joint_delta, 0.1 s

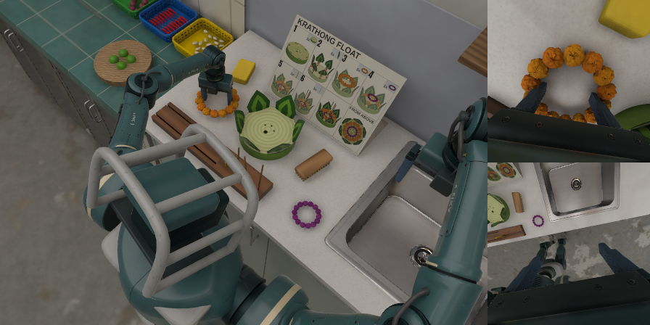R joints -12 146 39 73 -37 115 -159, 372 -305 1456, 0 0 -100, 0 -100 0, 110. L joints 83 44 -106 47 -79 72 -151, 570 439 937, 0 0 -100, 45 -89 0, 81. Torso joints 493. Base. Camera -86 -271 2109, 38 34 -86, 66 -75 0

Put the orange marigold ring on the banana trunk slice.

R500500500501500500500500 L538519502535492535516503 B500500500
